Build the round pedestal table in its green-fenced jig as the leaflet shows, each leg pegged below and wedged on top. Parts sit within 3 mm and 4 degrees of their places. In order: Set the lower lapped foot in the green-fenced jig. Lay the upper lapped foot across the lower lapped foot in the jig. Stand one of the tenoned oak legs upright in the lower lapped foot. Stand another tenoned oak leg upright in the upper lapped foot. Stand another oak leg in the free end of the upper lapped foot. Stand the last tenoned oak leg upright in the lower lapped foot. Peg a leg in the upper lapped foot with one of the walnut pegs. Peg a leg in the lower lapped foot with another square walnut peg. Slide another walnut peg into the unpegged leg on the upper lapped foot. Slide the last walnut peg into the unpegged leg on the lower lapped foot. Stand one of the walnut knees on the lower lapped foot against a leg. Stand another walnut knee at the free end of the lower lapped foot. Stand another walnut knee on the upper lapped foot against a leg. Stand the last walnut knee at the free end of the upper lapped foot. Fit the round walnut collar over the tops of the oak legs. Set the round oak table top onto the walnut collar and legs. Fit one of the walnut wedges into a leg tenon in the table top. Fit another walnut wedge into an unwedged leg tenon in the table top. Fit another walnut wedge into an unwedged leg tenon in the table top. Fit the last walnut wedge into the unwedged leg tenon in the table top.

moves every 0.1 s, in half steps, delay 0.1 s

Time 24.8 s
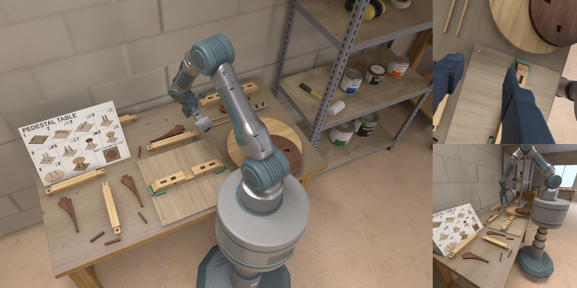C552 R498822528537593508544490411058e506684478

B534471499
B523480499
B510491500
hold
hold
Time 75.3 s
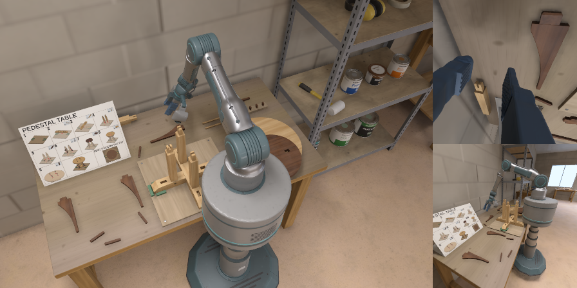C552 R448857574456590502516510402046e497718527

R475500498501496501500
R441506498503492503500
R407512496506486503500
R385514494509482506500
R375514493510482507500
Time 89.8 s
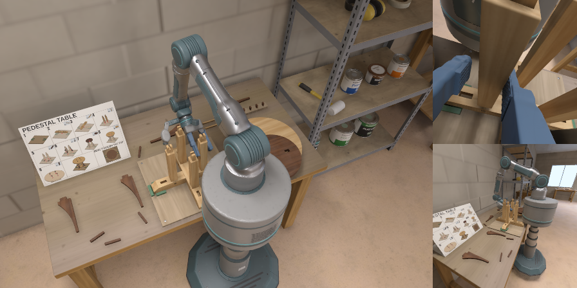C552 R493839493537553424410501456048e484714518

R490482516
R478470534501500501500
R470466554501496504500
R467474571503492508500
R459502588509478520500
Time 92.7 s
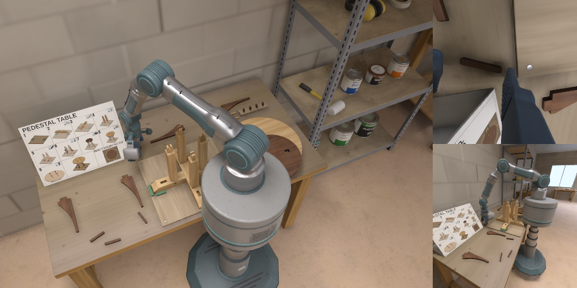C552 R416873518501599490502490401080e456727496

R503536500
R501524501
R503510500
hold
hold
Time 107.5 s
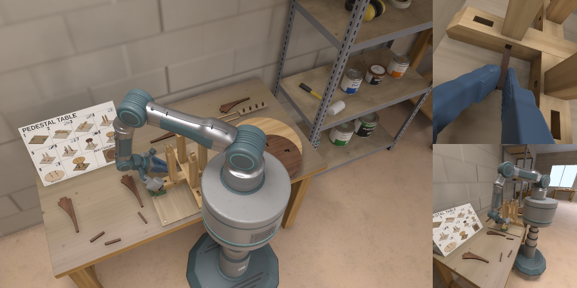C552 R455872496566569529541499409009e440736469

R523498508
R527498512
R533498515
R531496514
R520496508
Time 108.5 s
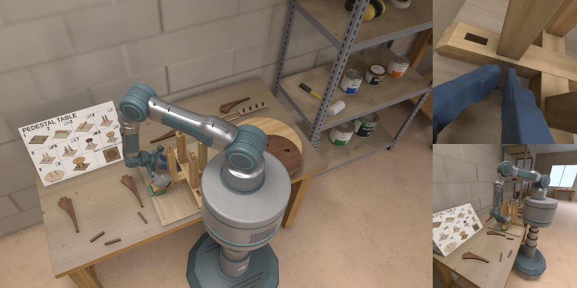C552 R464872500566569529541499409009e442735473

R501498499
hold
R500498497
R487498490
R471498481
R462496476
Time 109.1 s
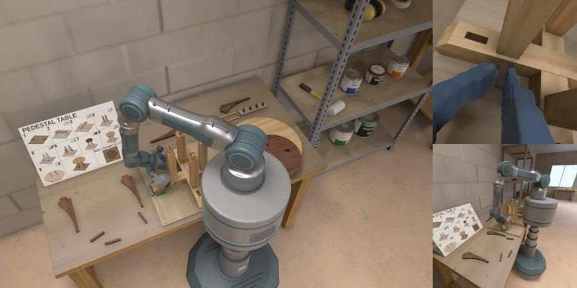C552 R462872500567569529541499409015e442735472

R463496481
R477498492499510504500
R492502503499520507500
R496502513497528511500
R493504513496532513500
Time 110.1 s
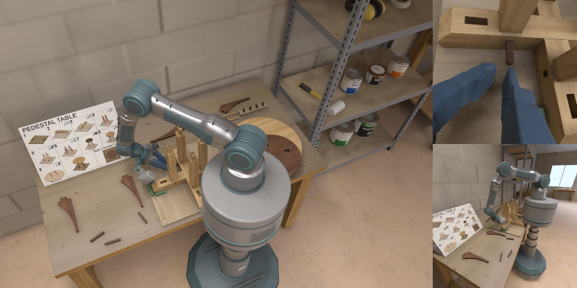C552 R454873500564576508512500401015e445735480

R530496512
R526498508
R518498507
hold
hold
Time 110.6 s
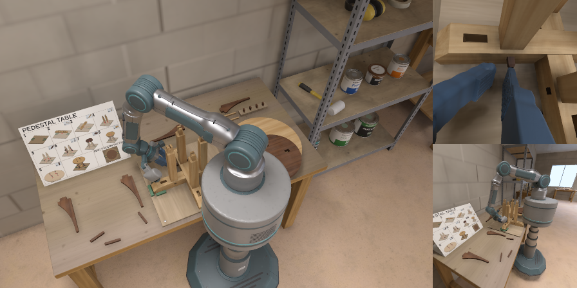C552 R460873502564576507512500401015e447733483

hold
R486482492
R467464485500498500500
R450444471497488500500
R444434454494474500500
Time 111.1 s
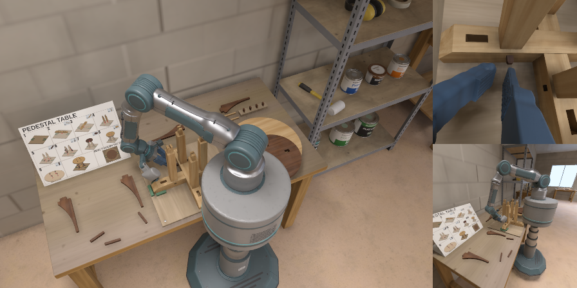C552 R457870501564576508513500401015e446731481

R444448429492458503500
R446472409489444503500
R449490397487438502500
R448498396487436502540
R451506393486438503540
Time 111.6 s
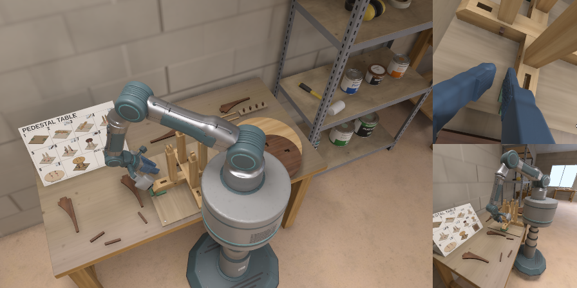C552 R442860483556579526550493414015e442721458

R452510392486438503540
R452512392486440503540
R453514390486440503526
R453516390486440503500
R453516390487440504500
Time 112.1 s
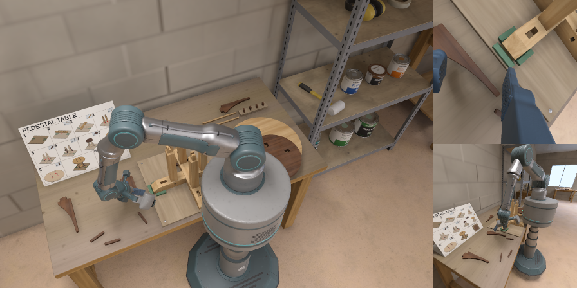C552 R428863455535584543588486455080e441720430

R453516390487442504500
R455518389486442503500
R456518390486442503500
R458518394489444503500
R465514413490454502500
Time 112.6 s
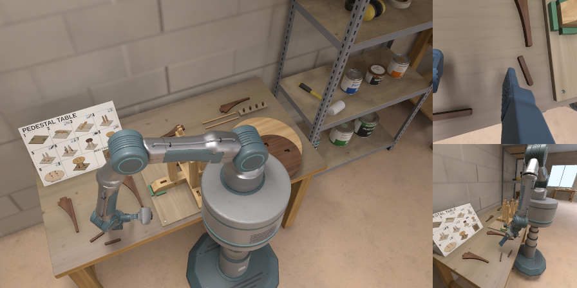C552 R416868426509589545599486508080e445722408

R474510435492466503500
R487504468494482503500
R497500489
hold
hold
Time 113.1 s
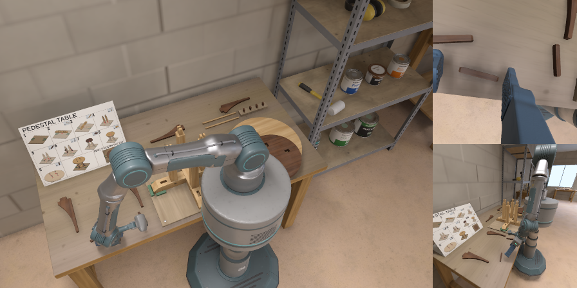C552 R410870412496591541593488534080e448724400

R501498501500500500500
hold
R503508500
R503526503
R503538503
R501534501
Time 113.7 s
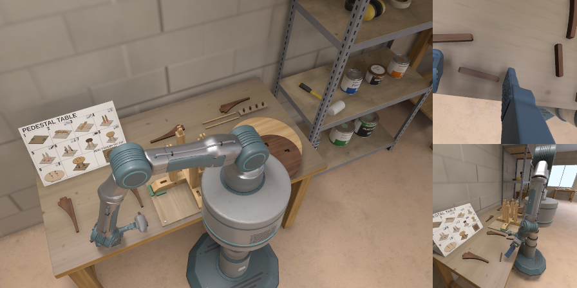C552 R410873412496591541593488534080e447726400

R501520499
hold
hold
R503498500500500500489
hold
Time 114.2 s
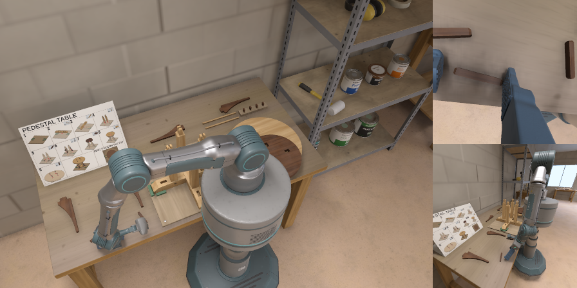C552 R410878412496591541593488534080e446731400

R501500501
hold
hold
hold
R503500500
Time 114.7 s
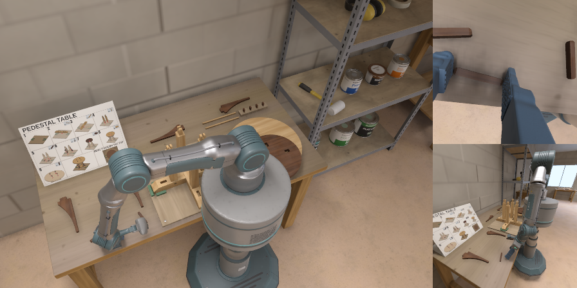C552 R410878412496591540593489534070e446731400

hold
R503500500500500500493
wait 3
R504500501501500499493
hold
hold
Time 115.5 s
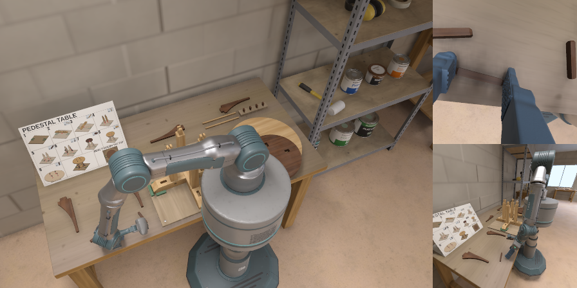C552 R410878412496591540593489534066e446731400

R504480501
R507460507500504497500
R522448532501522499500
R540454562503542500500
R553464586504558499500
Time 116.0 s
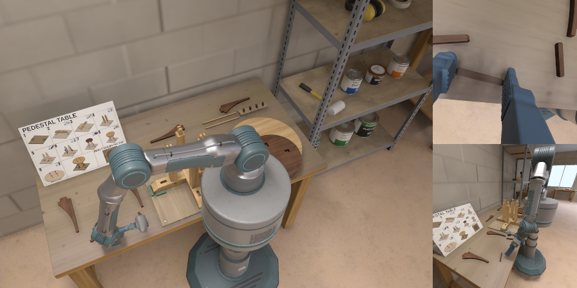C552 R411872414499591541595488529066e447725402

R559474594504564499500
R563480595503566497500
R565480594504564499500
R563480593506566497500
R565480591506566497500
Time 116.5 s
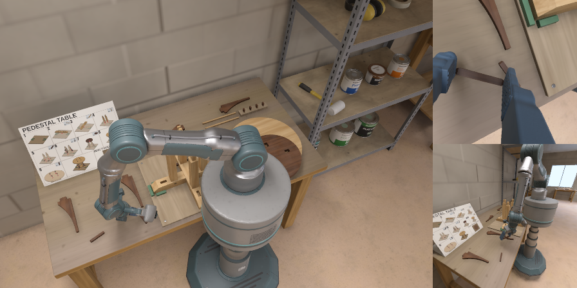C552 R426866438522590537596487474066e444718420

R563482590506564497500
R566484587504564499500
R566488584504564499500
R563492576503560497500
R555496559503548497500
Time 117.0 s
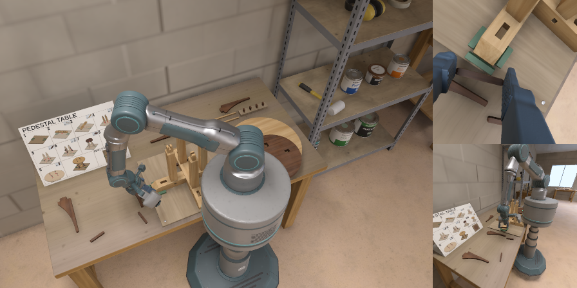C552 R443862461542589521565488425066e443713445

R542498540503534497500
R523498520501518499500
hold
hold
hold
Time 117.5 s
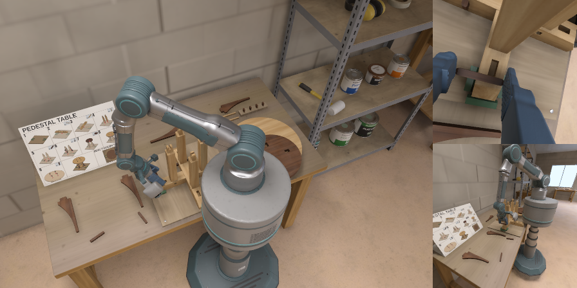C552 R451862470547587510542487410066e445713458

R503504500
R503512500
R501514501
R501510501
R503504500
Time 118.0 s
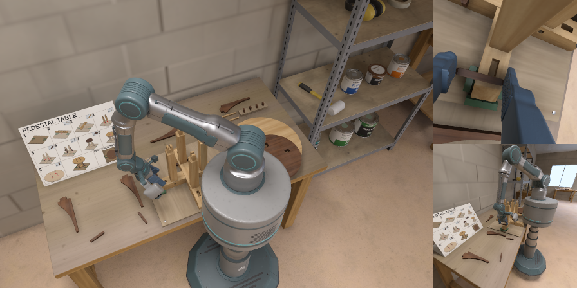C552 R451864470548587510542487410066e444715458

hold
hold
R501498499500502500512
hold
hold
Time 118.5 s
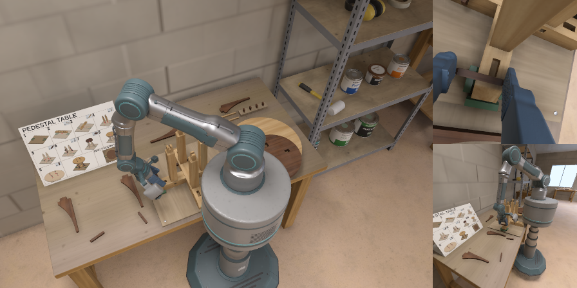C552 R451865470548587510541488410066e444716459

hold
R503494500
R504476496
R504456496500502500500
R500452500501520493500
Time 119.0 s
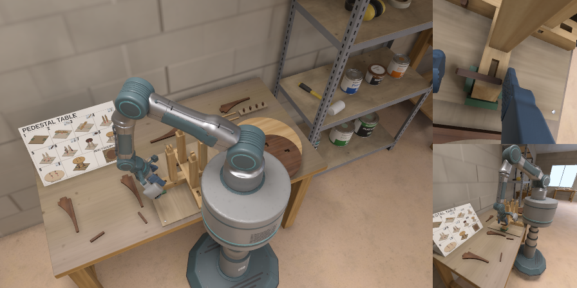C552 R451862470548587509541487410078e445715458

R496464510501540484500
R489478517500552480500
R487486516498556479460
R489492514498556479460
R489494511498556479460
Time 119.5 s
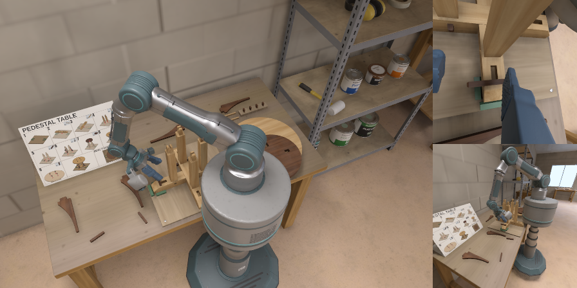C552 R449855473559580488502484401077e446715467

R490494513498556479460
R489496514497556480474
R489498514497556480500
R489500511497556480500
R490502510497556480500
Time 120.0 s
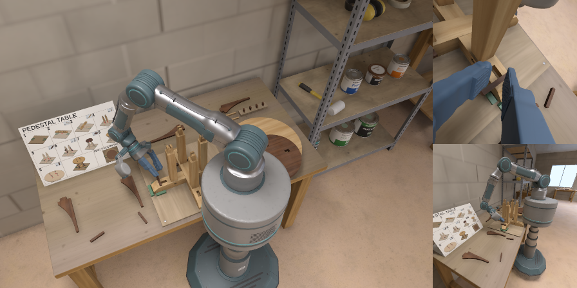C552 R445855477559567456451487414021e448727483

R490506510497556480500
R492508511497556480500
R490510510496552482500
R493510507497542486500
R496508504498532490500
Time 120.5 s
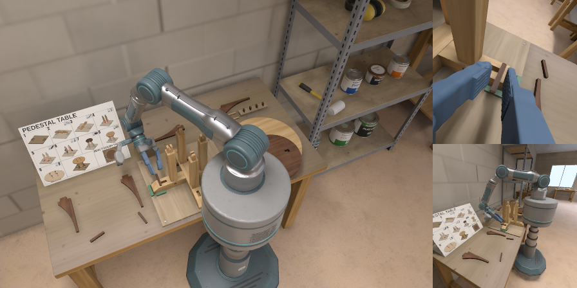C552 R442857480542556429415497448021e454737497

R497502503500518494500
hold
hold
hold
R507512493
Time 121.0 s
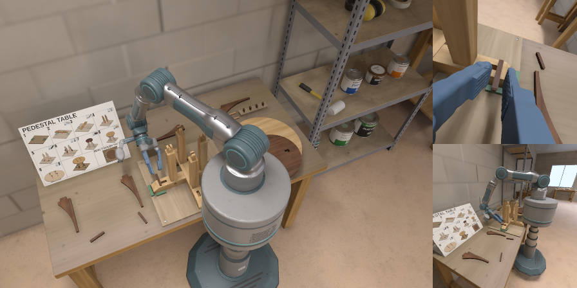C552 R441858480536555424409501458021e456740501

R510526487499500501500
R510530487
R507524496
R507520498
R506516500
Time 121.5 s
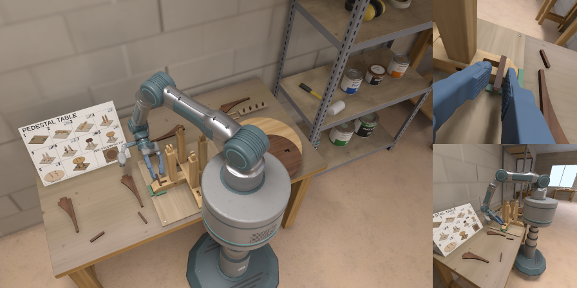C552 R443865479536554424409500458021e455745501

R503508500
R503502500
hold
R503498500500498500486
hold
R501496499500500500500
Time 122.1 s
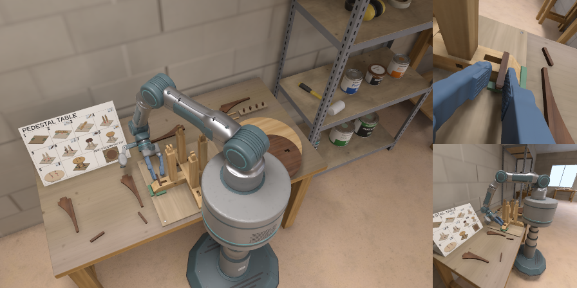C552 R443867479536554424410500457021e455747501

hold
hold
hold
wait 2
R506490514
R509484531
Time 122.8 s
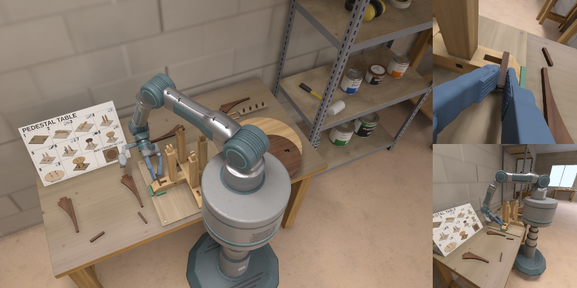C552 R443866479536554424410500457009e455747501

R515488548
R521502556
R529514556
R535522550
R539526538
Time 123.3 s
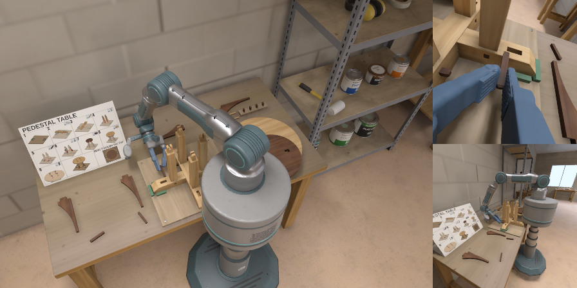C552 R448867492536554424409500457009e460749507

R536524526
R521514512
R509504503
hold
hold
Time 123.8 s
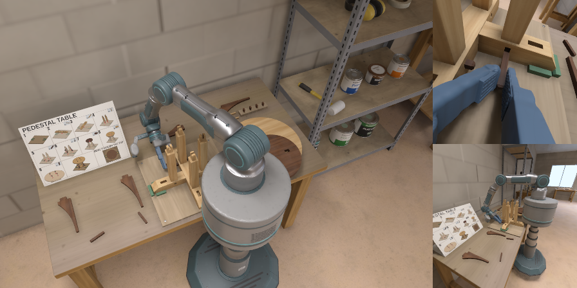C552 R453871497536554424409500457009e464754512

R506498494501500501500
R510498490503502500500
R510498487503502500500
R508498486
R510498479
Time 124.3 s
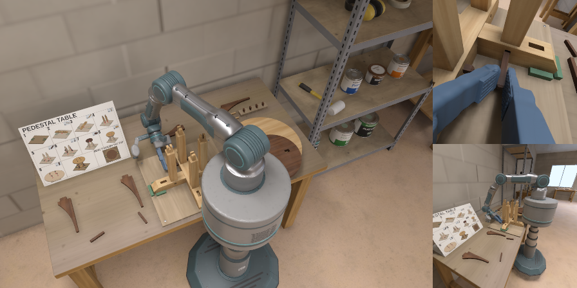C552 R454871495535555424409500458009e464752512

R515498470
R519498466
R518498467
R512498479
hold
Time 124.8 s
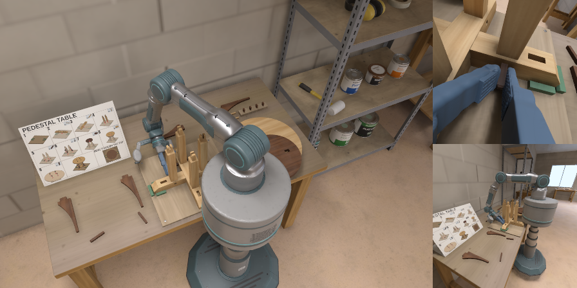C552 R458872487535555424409500458009e463749510

R503496500
hold
hold
hold
R503498500500500500506
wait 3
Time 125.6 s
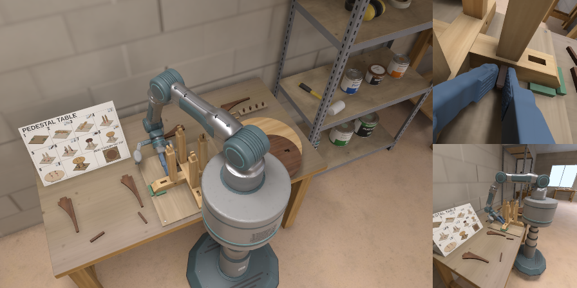C552 R458872487535555424409500458015e463748510

R497496506
R489496520
R482498533
R482498538
R488500530504494504500
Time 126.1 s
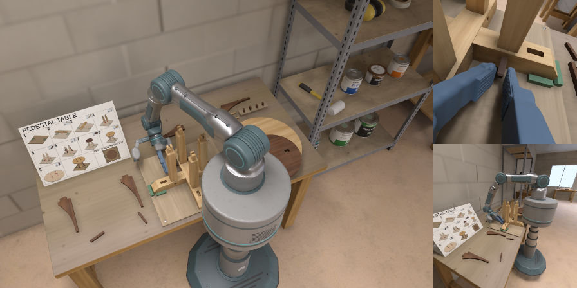C552 R455872492535555424409501458015e463750511

R497500517511484508500
R503502508520474514500
R504502507526466517500
R506504508527464518500
R504502507523468517500
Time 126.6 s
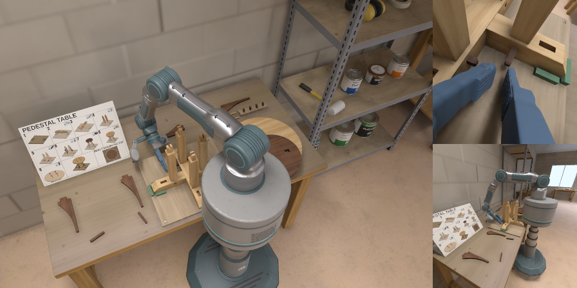C552 R454873497543569441419499441015e460745507

R508500500514478511500
R511498486507490504500
R514498477
R515496473
R515496476
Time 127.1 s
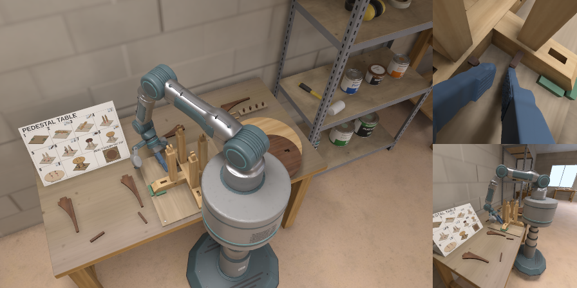C552 R456873494545576453428500431015e457736501

R511496480
R506496489
hold
hold
R504498499
hold
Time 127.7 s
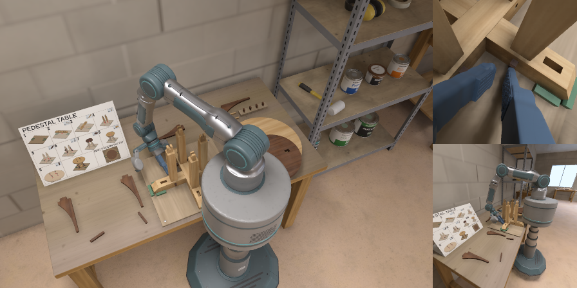C552 R458873491545576453428500431015e456735500

R497490509
R488476524
R468456527501496501500
R448438513504486504500
R433442480506476508540
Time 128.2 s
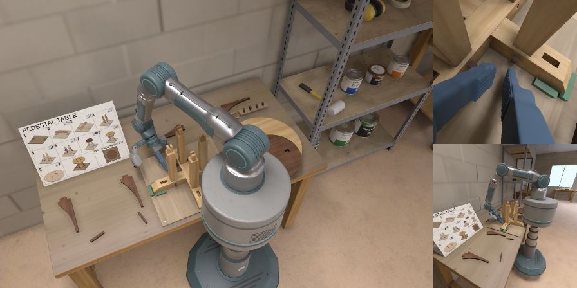C552 R455869495545576454428500430015e457732500

R434468436506468511540
R444492403507468513540
R453500390507470513540
R465502387507474513525
R469504386504476513500
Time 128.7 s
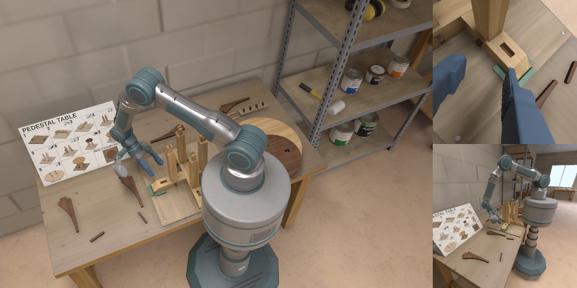C552 R438862478547583471448499414056e448723479

R470504384504478513500
R470506384504478513500
R473506384503478514500
R474508386503478514500
R477508400502482513500
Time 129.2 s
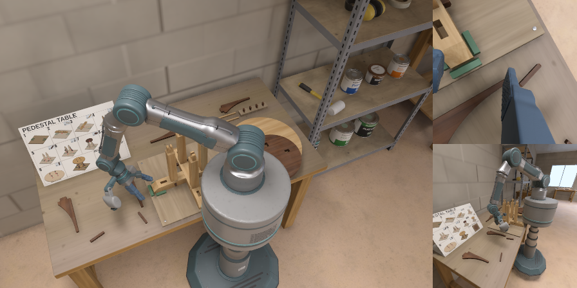C552 R430864449543589485468500405079e442719453

R483506420502486510500
R491502449500490506500
R497500477500496503500
hold
hold
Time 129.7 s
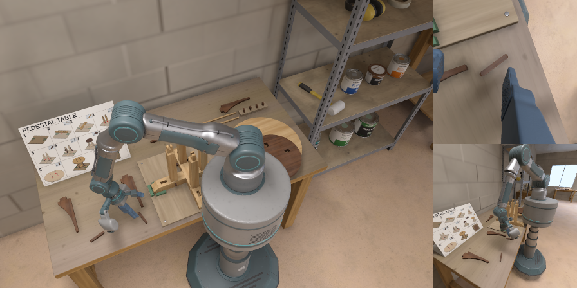C552 R426865431538592492479500402079e441719437

hold
B498502500
B493507500
B486514500
B478522500
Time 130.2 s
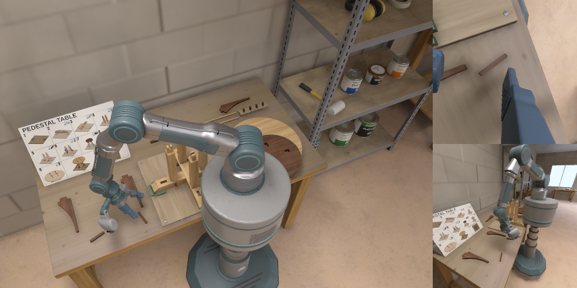C552 R425865430538592491479499402079e441719436

B471529500
B465535501
B459540501
B455544501
B452548500
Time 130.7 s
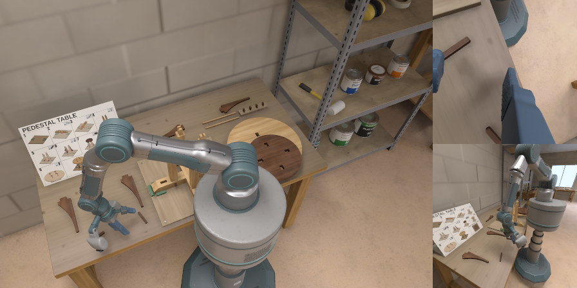C552 R418865409538592491479499402079e434719415

B450550501
B449550501
B450549501
B452548500
B455545501
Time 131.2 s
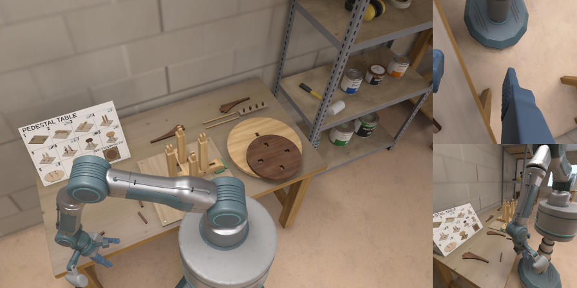C552 R407865374538592492479500402079e422719381

B460541501
B465535501
B471529500
B477522500
B485515500
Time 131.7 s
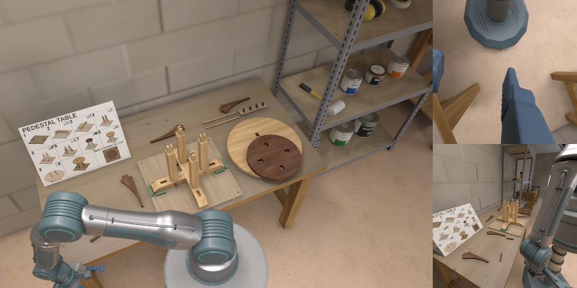C552 R398865347538592492480500402079e413719354

hold
hold
hold
hold
hold
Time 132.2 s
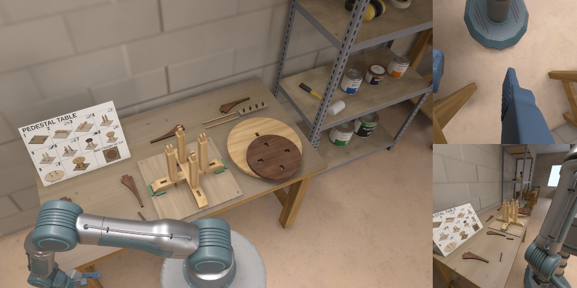C552 R396865343538592491480499402079e411719349

hold
hold
R495502526502508510500
R484506557506518520500
R474508589509526531500
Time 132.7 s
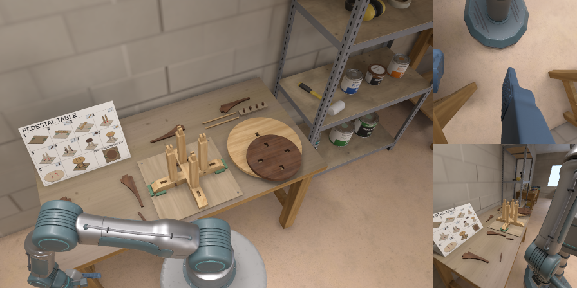C552 R395866344536593491478500402079e412718350

R467510608512532539500
R465510619513536544500
R463510624516536544500
R462508625519536544500
R463508624519536544500
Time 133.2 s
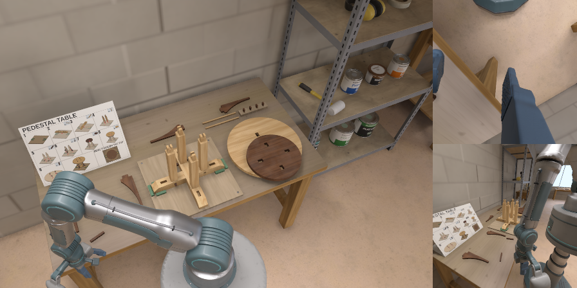C552 R387869372502600495452497412079e415714369

R465506625520536542500
R468506622520536539500
R477504604519530532500
R485502575516522524500
R492498540511512514500
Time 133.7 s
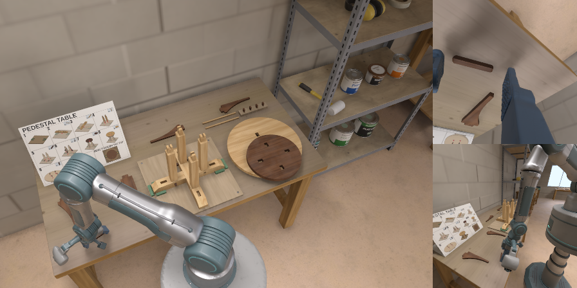C552 R378871402470594515429489430079e418717384

hold
R500498500
hold
R501502499
R503516497
